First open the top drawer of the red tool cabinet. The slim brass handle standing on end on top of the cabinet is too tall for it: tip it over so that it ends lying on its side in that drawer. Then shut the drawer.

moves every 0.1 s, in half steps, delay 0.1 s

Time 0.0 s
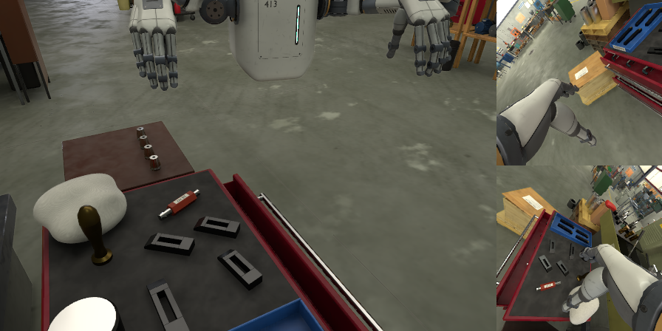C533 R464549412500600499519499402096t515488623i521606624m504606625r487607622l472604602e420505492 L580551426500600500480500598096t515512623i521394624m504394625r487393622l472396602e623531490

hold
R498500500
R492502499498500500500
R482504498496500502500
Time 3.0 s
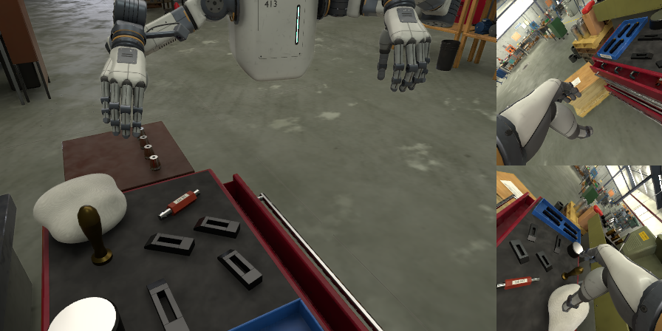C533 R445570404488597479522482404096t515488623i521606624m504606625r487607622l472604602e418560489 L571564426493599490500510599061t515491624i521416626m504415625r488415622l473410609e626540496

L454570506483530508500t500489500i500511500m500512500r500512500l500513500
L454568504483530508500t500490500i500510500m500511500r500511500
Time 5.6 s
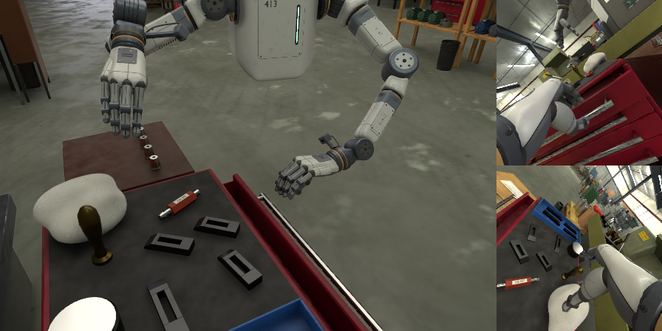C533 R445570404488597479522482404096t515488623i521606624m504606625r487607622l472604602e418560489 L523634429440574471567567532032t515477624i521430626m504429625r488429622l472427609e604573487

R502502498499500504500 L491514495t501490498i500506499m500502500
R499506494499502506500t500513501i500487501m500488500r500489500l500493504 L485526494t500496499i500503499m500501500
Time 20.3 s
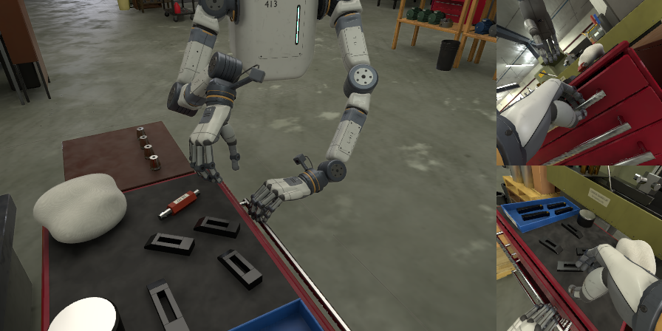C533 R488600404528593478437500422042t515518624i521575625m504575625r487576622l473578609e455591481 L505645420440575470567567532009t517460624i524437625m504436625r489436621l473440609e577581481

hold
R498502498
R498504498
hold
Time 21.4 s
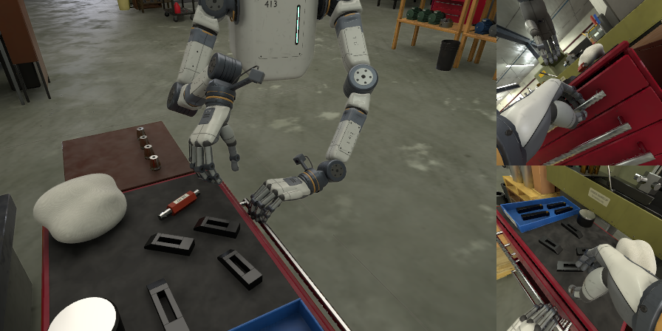C533 R488600404528593478437500422042t515518624i521575625m504575625r487576622l473578609e455591482 L505645420440575470567567532013t516463624i524435625m504435625r489434621l473439609e576582481

Lt499512500i498493500r500493500l500491500
R500500500 L498498500t499509500i498499500m500499500r499499500
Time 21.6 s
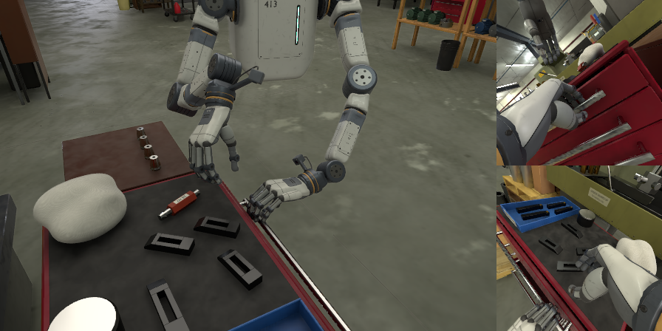C533 R487600404528593478437500422042t515518624i521575625m504575625r487576622l473578609e455591482 L504645420440575471567567532023t516469624i524430625m504430625r488430621l473434609e576582481

Li498503500m500503500r499503500
L502496502l499499500
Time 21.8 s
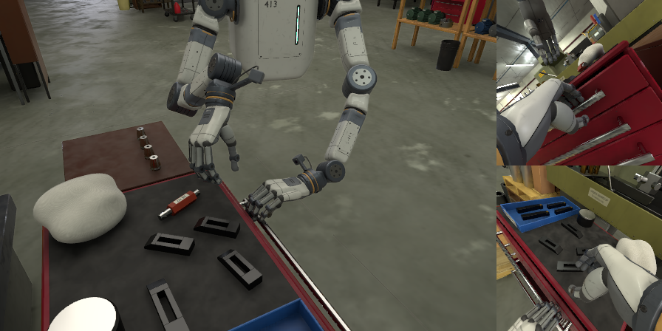C533 R487600404528593478437500422042t515518624i521575625m504575625r487576622l473578609e455591482 L504645420440574471567567532030t516474624i522429625m504429625r488428621l473430609e576582481

L511488505
L525478509
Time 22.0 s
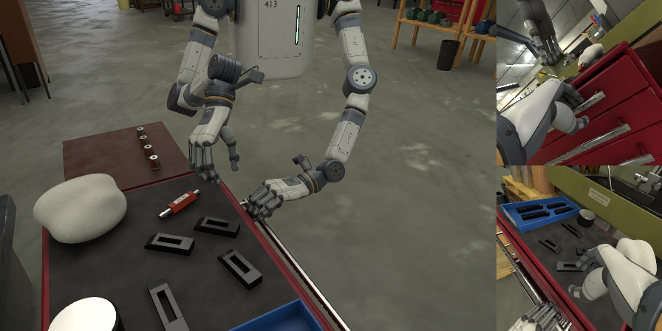C533 R487600404528593478437500422042t515518624i521575625m504575625r487576622l473578609e455591482 L504644420440574471567567532028t515475624i522432625m504431625r488431621l473430609e578581481

L538464517e577476502
L549460524t500506500i500494500m500494500r500494501l500494500
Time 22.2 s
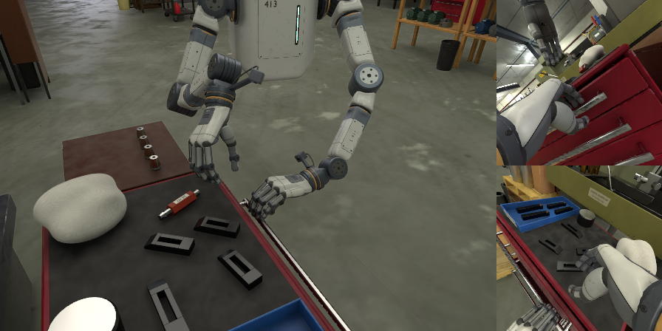C533 R487600404528593478437500422042t515518624i521575625m504575625r487576622l473578609e455591482 L508641422440574470567567532028t515475624i521432625m504432625r488432621l472429609e587579482

L556468527
L550478526
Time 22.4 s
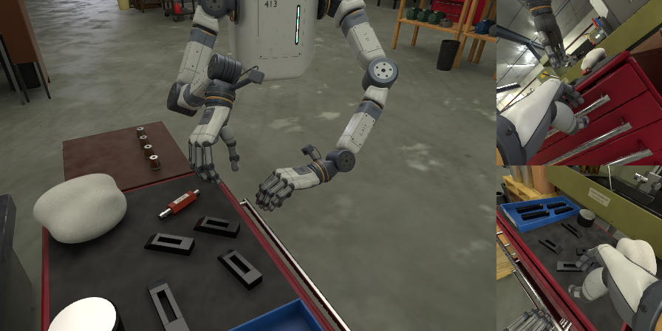C533 R487600404528593478437500422042t515518624i521575625m504575625r487576622l473578609e455591482 L514637424440574470567567532033t515477624i521429625m504429625r487429622l472426609e596576484

L535486518r500498500
L519494510
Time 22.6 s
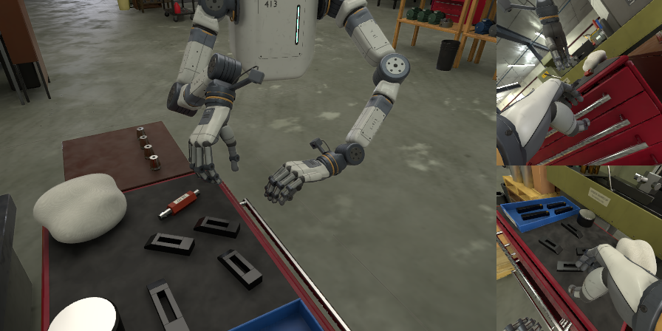C533 R487600404528593478437500422042t515518624i521575625m504575625r487576622l473578609e455591482 L519635427440574470567567532039t515480624i521426625m504426625r487426622l472424609e600575486

L508498503
hold
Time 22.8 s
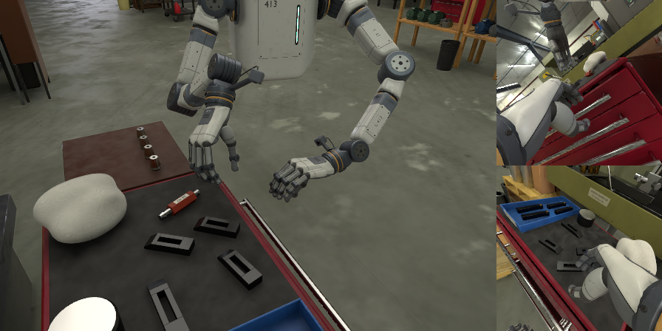C533 R487600404528593478437500422042t515518624i521575625m504575625r487576622l473578609e455591482 L520634428440574470567567532040t515481624i521426625m504426625r487425622l472424609e601574486

hold
hold
